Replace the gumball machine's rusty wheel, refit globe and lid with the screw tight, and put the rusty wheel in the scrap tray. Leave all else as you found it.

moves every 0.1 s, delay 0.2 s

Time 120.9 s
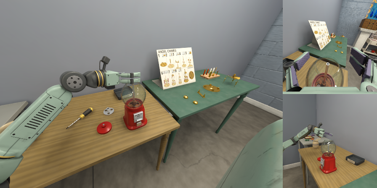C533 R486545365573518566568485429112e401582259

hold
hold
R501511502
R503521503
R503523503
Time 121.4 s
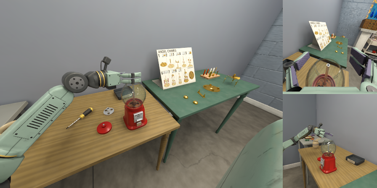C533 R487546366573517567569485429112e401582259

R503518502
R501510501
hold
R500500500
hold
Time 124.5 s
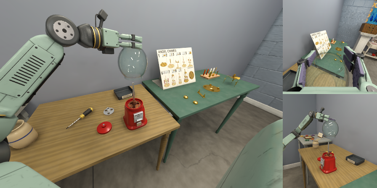C533 R489510372571518568570485430081e407557270

R506528542500493499500
R504539537500495500500
R504545530500496500500
R504550525
R504551523
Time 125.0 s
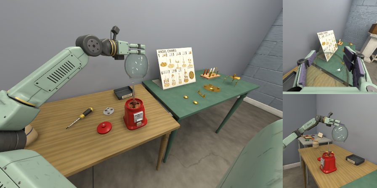C533 R492523393564517575577485438081e411554278

R507550523500501501500
R509550524500502501500
R509549524499503500500
R507550523
R505549522500502500500
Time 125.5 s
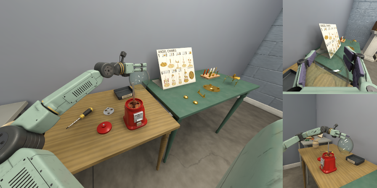C533 R496549406564517575577486437081e411565285

R504550521
R503550519500501500500
R502548516
R501538510
R500527505
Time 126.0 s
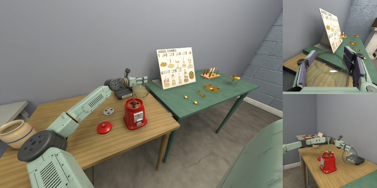C533 R498576417567517573575485435081e415584294

R500513501
R500504500
hold
hold
hold
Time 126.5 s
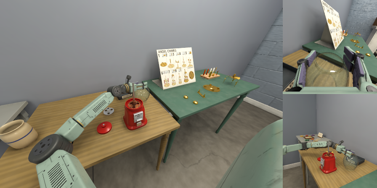C533 R498586419566517573575485435081e417593296

hold
R499498499
hold
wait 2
R501508500
R501515500
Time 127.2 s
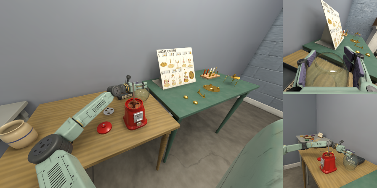C533 R498585419566517573575485435081e417592295

R501515500
R500510500
R500505499
hold
hold
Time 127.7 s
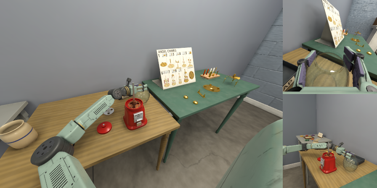C533 R498590419567517573575485435081e417596295

hold
R500503500500501500518
hold
hold
hold
hold
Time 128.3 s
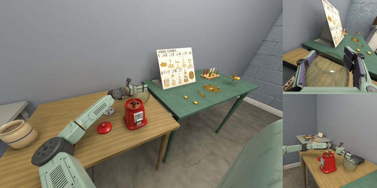C533 R498591419567517572574485435084e417597295

hold
R500492500
R500477500
R494469492499502503500
R482471479499506509500
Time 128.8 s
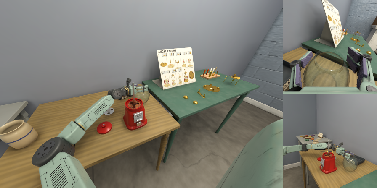C533 R498590419567517572574485435099e417597295

R471482467498509512500
R466491460498511513500
R466498458498512512500
R464500457497514512500
R465500457495515510500
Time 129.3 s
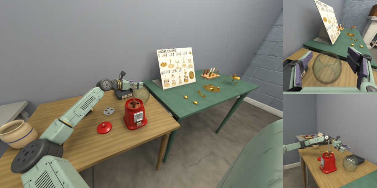C533 R488579407571529564568494427099e412589288

R466498455494515509500
R475497452493513507500
R487496449493510506500
R502494449494505507500
R515491450496501509500
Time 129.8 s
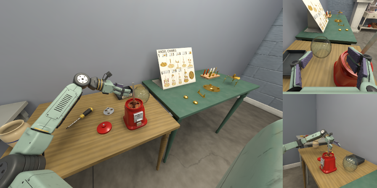C533 R471578383578546543550498413099e406587276

R522495462498499510500
R522504479498500509500
R517508493498501505500
R509505499499501502500
R502502500
